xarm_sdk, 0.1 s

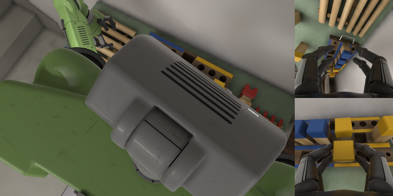R 405 90 112, 70 -2 -71, -4 -100 -2, 50, tips 18 -33 146, 18 33 146, -18 33 146, -18 -33 146. L 414 425 228, 24 -28 -93, 93 33 14, 52, tips 19 34 146, 18 -34 146, -18 -34 147, -18 34 146. Base. Camera -6 -10 1199, 26 17 -95, 49 -87 -2
right.set_servo_cartesian([404.8, 90.5, 111.9, -178.7, -44.7, -3.3])
right.set_gripper_position(338)
right.move_thumb(18.3, -33.2, 146.0)
right.move_index(18.4, 32.9, 146.2)
right.move_middle(-18.4, 32.9, 146.1)
right.move_ring(-18.4, -32.9, 146.0)
left.set_servo_cartesian([414.1, 424.7, 228.4, 171.2, 20.1, 106.7])
left.set_gripper_position(351)
left.move_thumb(18.7, 34.0, 146.3)
left.move_index(18.4, -34.1, 146.5)
left.move_middle(-18.4, -33.9, 146.5)
left.move_ring(-18.4, 34.0, 146.3)
base.move(0.0, 0.0, 0.0)

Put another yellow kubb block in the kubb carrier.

right.set_servo_cartesian([394.6, 90.9, 136.2, -178.7, -44.8, -3.3])
right.set_gripper_position(352)
right.move_thumb(18.3, -33.7, 146.1)
right.move_index(18.4, 34.2, 146.2)
right.move_middle(-18.4, 33.2, 146.1)
right.move_ring(-18.4, -33.2, 146.0)
left.set_servo_cartesian([413.9, 424.7, 228.5, 171.2, 20.0, 106.7])
left.set_gripper_position(350)
left.move_thumb(18.7, 33.8, 146.3)
left.move_index(18.4, -34.9, 146.5)
left.move_middle(-18.4, -34.8, 146.5)
base.move(0.0, 0.1, 0.0)
